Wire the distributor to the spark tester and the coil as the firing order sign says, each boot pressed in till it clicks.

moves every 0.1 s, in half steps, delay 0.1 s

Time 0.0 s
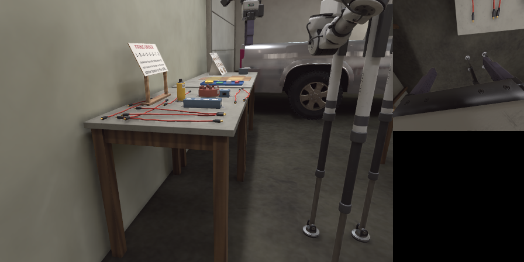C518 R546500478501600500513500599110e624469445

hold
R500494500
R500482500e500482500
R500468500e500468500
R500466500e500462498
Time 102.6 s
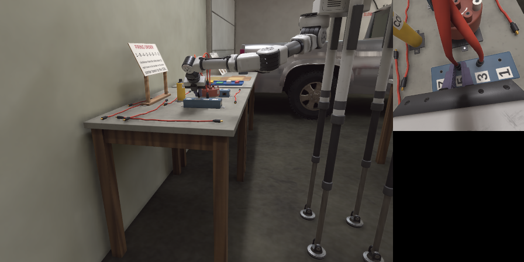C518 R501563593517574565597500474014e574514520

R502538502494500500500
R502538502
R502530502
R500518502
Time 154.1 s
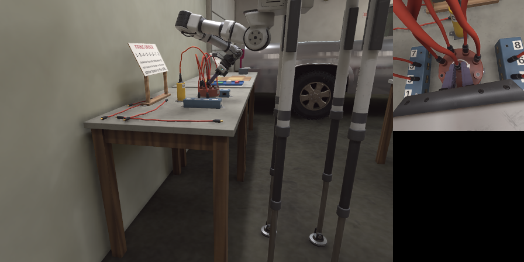C518 R516551627434575508511499599014e487470576

hold
R496520500
R496528500498500496500
R494534500
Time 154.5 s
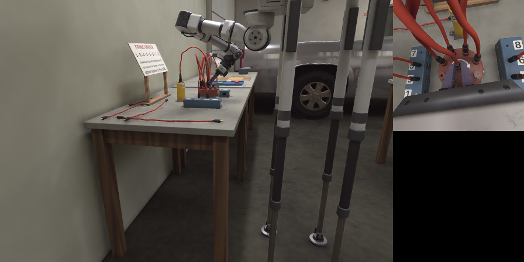C518 R516551627434574508511500599014e487470576

R494538502499500492500
hold
R494528502
R496518502498502496500
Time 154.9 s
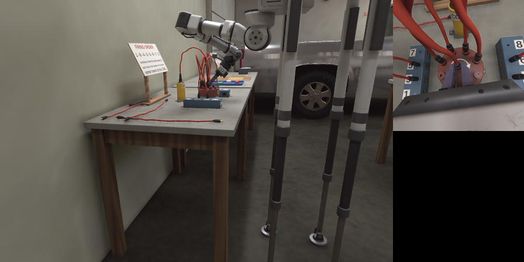C518 R516552627434575508511499599014e487472577

R498506502498502498500
R498502502
R498498502
Re502490498
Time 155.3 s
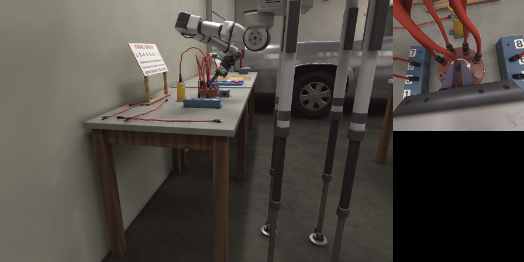C518 R516552627434575508511500599014e487471576

R498498502500500500500
hold
hold
R500498502500500502510
hold
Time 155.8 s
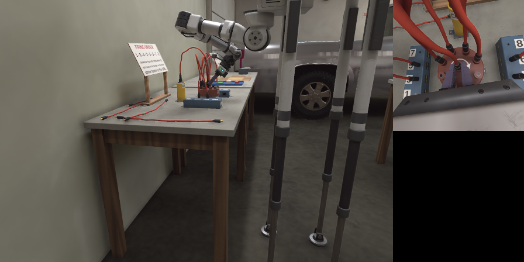C518 R516552627435576507511500599014e487470576

hold
hold
hold
hold
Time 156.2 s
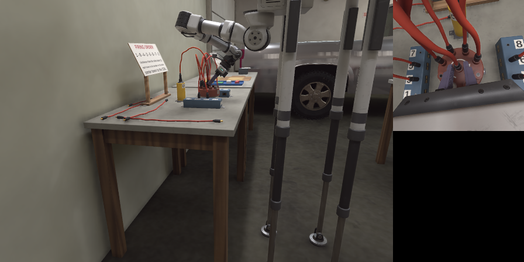C518 R516552627434575507511500599024e487470577

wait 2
R502498498
R506496498
R516492495500500498500
R527486492500500496520
R536474481499500490500
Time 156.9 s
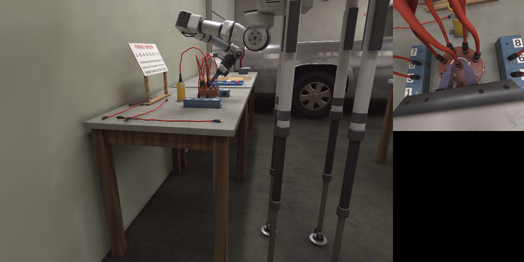C518 R518551627435575507511500599024e487470577

R541464467497502482500
R540450447497502468500e474480428
R538440429493502457500
R533430410492504447500
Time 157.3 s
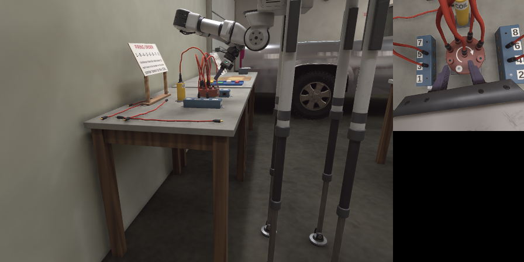C518 R526542619448585507512500599044e485468571

R530426400491504439500
R526422394489504435500
R526422394489504433500
R522424395489506435500
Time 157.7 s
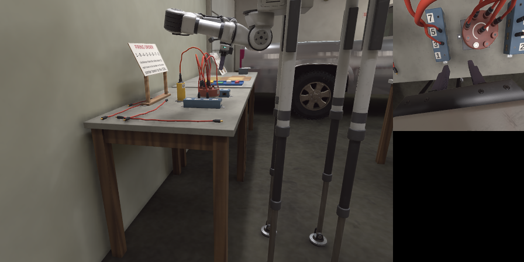C518 R533527599487599502515500599044e477472538

R512430401487510439500e517558357
R489442409486516447500e530534372
R466456419487520457500e539506383
R435476433490526469500e544484403
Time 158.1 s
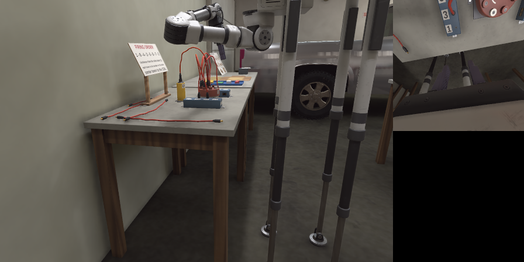C518 R533514580526596494523500597044e480483509

R410492445491534481500e542458423
R389504455495540490500e540436447
R377512460496542496500e537422465
R371516462496544498500e531418484
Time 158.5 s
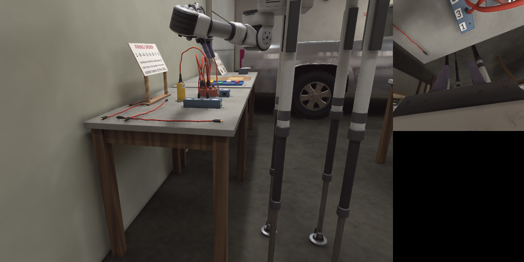C518 R515513569535592482546499589044e489477492

R369516462496544498500e526418502
R367516461496546500500e509454511
R367516461498544500500e503466518
R366518463496544500500e492484523
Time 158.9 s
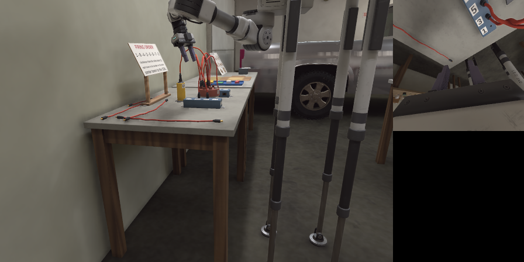C518 R489516562530591471571500571044e493463491

R366516463496544500500e492478529
R366516463496546500500e485490533
R366516463496546502500e484502529
R366518463496546502500e478518528
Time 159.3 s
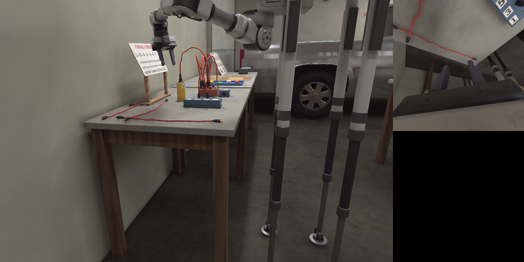C518 R463519554522590461588499547044e492460496

R366518465496546502500e478520528
R366518463496544502500e480518529
R368518466496544502500e479518532
R368518466494544502500e479520534
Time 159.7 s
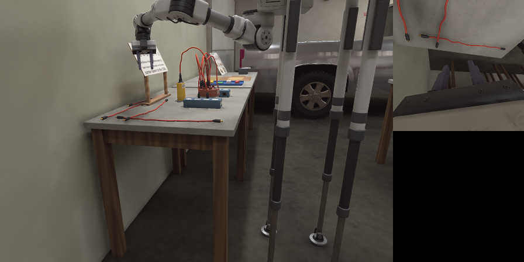C518 R440522548511589456598499521044e487463501

R370524466494544504500e479520536
R378536468490540503500
R388550473486536505500
R401570480479530506500
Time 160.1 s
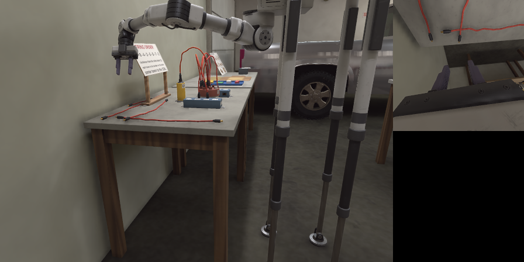C518 R412528540496586450599499490044e483468509

R413588483475526508500
R425604488473522508500e475564562
R433610489471518510500e479578563
R444604492473514510500
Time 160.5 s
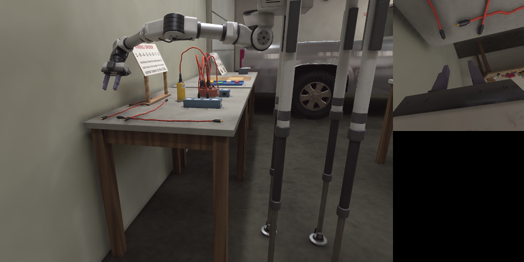C518 R396546536484577438597499474044e478479520

R454596494477512508500
R466576497483508507500
R478558500490506505500
R488534501
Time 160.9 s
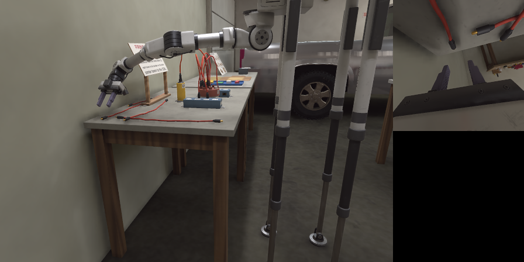C518 R387563534476567429595499468044e475495532

R494518500498502504500
R498508502
hold
hold
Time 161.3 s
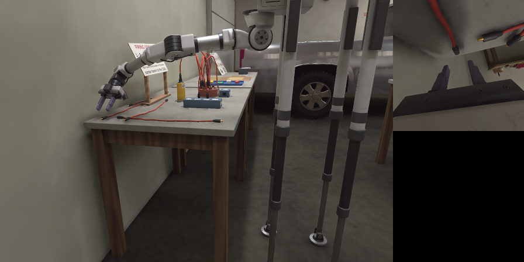C518 R386567534474565429594501467044e476499534

hold
R500504498500502498484
R500512498
R502524500502502498500
R502532500
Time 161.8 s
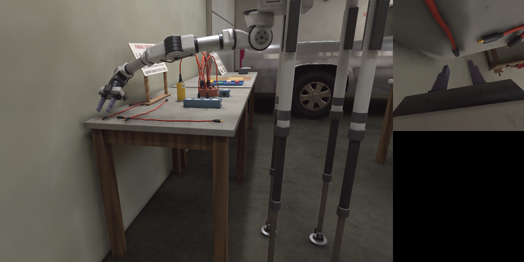C518 R386568534474566429594500466038e476499534

R500532500502500498500
R500528500
R500520500
R500512500
